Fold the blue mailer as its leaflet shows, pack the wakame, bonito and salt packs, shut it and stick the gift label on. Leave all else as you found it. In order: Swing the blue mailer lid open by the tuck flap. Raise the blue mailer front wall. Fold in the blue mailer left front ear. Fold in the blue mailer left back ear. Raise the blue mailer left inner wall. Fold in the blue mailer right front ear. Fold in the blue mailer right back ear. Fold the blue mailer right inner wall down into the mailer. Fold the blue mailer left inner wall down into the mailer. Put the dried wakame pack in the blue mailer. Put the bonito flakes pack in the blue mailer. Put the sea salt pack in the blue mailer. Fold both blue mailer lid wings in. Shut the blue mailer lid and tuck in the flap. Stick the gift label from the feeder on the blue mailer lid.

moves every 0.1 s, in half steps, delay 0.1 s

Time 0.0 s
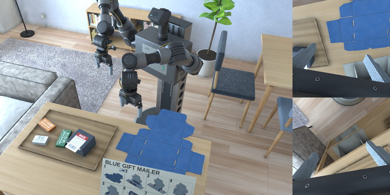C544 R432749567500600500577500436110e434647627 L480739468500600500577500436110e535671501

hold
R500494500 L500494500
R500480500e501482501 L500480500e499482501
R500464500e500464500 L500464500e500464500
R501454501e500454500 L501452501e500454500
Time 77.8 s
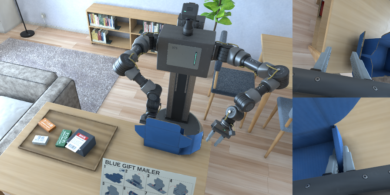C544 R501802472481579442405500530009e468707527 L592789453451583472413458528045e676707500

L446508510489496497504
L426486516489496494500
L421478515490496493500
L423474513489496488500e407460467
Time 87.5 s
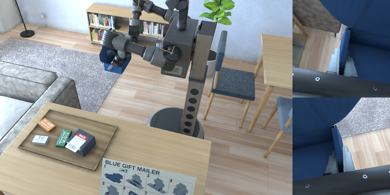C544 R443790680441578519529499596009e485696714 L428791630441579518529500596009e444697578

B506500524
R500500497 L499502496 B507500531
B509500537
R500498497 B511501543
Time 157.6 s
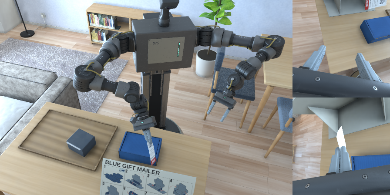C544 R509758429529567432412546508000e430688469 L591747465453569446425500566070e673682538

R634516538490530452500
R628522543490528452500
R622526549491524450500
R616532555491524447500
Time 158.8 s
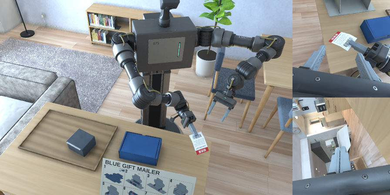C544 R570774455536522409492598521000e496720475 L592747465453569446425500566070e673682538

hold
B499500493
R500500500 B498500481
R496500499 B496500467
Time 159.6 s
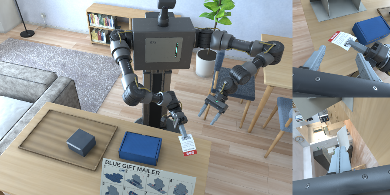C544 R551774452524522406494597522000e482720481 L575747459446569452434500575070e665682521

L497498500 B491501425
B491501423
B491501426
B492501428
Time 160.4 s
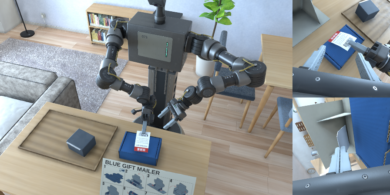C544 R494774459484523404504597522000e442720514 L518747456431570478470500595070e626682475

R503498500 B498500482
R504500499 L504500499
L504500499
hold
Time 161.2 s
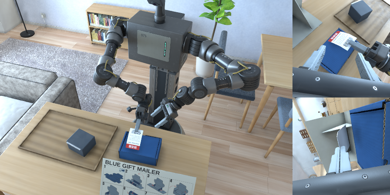C544 R486774462478522405505597522000e438720520 L510747458430569483476500597070e619682470

R514500495 L500518486510480490488
R527500491 L498538472522460479478
R521500493 L495554460530446471500
L495562455533438465479
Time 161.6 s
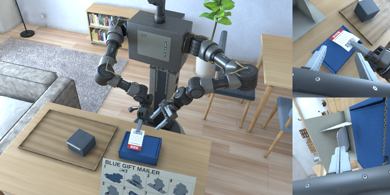C544 R489774461478522405505597522000e441720520 L510751455438575479463495593059e613680468

L497564453536432462500
L498564458536432462491e365482478
L499562459536432462500
L501558460533434462500
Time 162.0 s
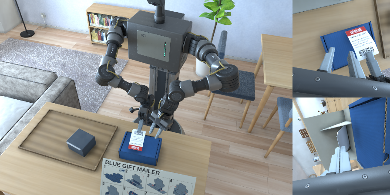C544 R490774460478522405505597522000e441721520 L510765445469593480423488563029e588676461

L499548470529444469500
L499536479520458478500
L500520489510476487500
hold
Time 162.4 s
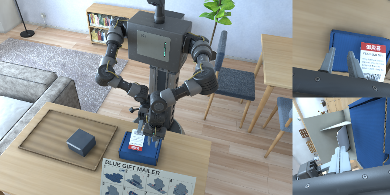C544 R490774460478523405505597522000e441721520 L509775439496600493403498526029e565680461

hold
hold
R501514501501500499500 L474506505
R500530503504500499500 L446516510
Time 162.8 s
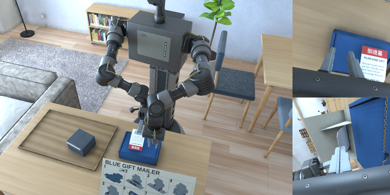C544 R490774461478522405505597522000e441721520 L510776438499600495402500522029e563681461

R501536507507500499500 L426524516
R501536510511500497500 L421526515
R503536511514500497500 L428534517
R501532510514500497500 L442538514500500500500
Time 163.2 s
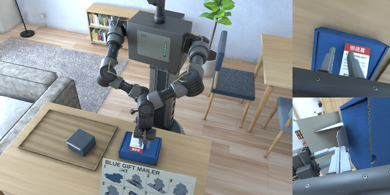C544 R491781462478527406506596527000e443723520 L496780441499600495402500522029e549686463

R503526509513500496500 L462538509
R501518504511500497500 L474532505
R500510503 L487526501
L496522501
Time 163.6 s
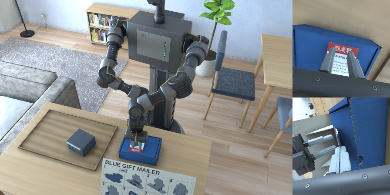C544 R491787463479536409508593536000e441726522 L487788443499600495402500522029e539692467

R501500501 L500518500
L500514500
L500508500
hold
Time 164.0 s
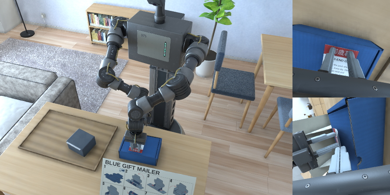C544 R491787463479537410508593536000e441726522 L486791443499600495402500522029e538695467

hold
R500492497501500499520
R499484496501500499521
R501486507
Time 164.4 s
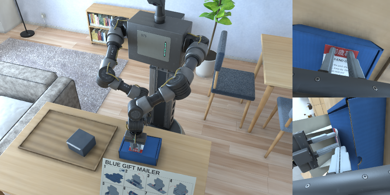C544 R491787463479537410508593536000e441726522 L486791443499600495402500522029e538695467

R507494524500500500504
R512502547
R510508554499500501479
R506524547
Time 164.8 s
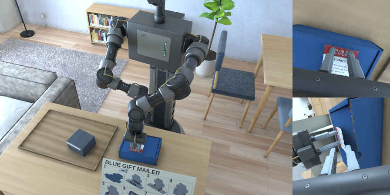C544 R492785468479538410509593537017e438731524 L486791443499600495402500522029e538695467

R501540533
R496550513
R492550497 L501508501
R492536486 L504508510
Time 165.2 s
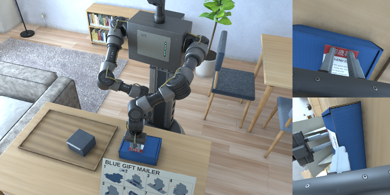C544 R493792476479537410508593536000e440735526 L486791443499600495402500522029e538695467

R493520484501500499500 L505510523
R497506491 L509510536
R499502496 L511512543
L512512544
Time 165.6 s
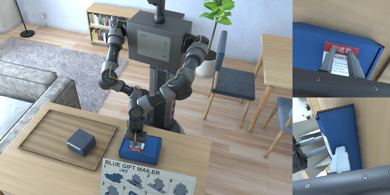C544 R491797473479537409509593536000e443733524 L487791447499600494402500522029e540694466

L511512543e509500495
L512512547
L512514547
L512514547
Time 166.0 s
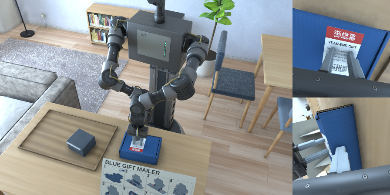C544 R491797474479537410509593536000e443732524 L489792454498600493402500522029e543693465

L512514547
L511514543
L508514534
R497502491 L505512520
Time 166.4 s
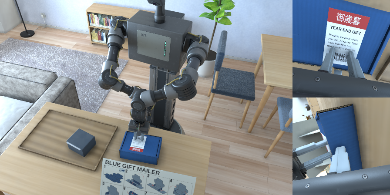C544 R492797474479537410508593536000e443732524 L491792462498600493402500522029e545694464

hold
hold
hold
R486490511500500500518 L503486506503500500503
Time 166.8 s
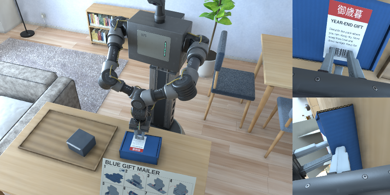C544 R491797474479537410509593536000e443732524 L491792464499600494402500522029e545694464

R470474526500500500535 L510460504503500500519
R446460530 L533438491
R425450525500500500540e408488522 L563434484500500500521
R408446517499500501529 L594442476
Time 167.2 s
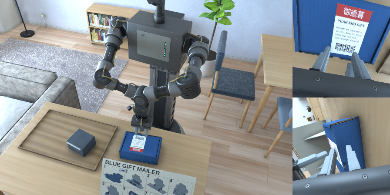C544 R483791478479538410509593537031e434733526 L496783463499600494403500522055e549689463

R401446509499500501532 L611450471501500499518e609452486
R395444504500500500500 L618452467
R397444505 L615454470
R414454505 L597462476
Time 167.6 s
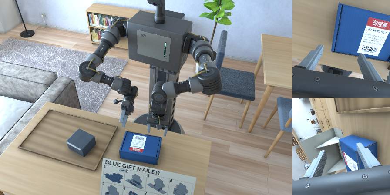C544 R462780480480538410508593537070e413723531 L518772457499600495402500522080e571679460

R435466504 L572470483
R467482501 L538484491
R489496500
L500500497500500500500
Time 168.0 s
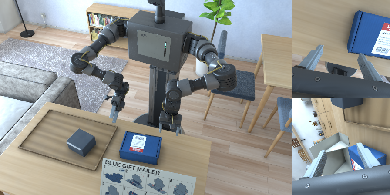C544 R451773481480538410508593537070e403710533 L531767454499600495403500522080e588675461

hold
hold
hold
R500500500
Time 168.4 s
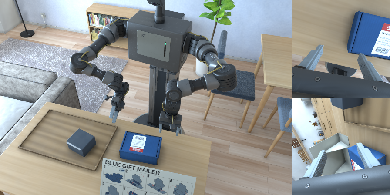C544 R451774481479538410508593537070e403711533 L531767454499600495403500522080e588675462

hold
hold
hold
hold
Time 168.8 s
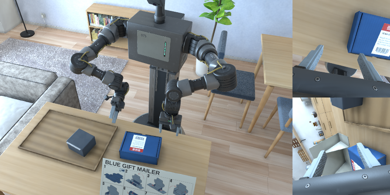C544 R451774481479538410509593537070e403711533 L531767454499600495403500522080e588675462

hold
hold
hold
hold
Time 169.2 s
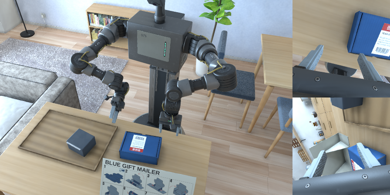C544 R451774481479538410508593537070e403711533 L531767454499600495403500522080e588675462

done
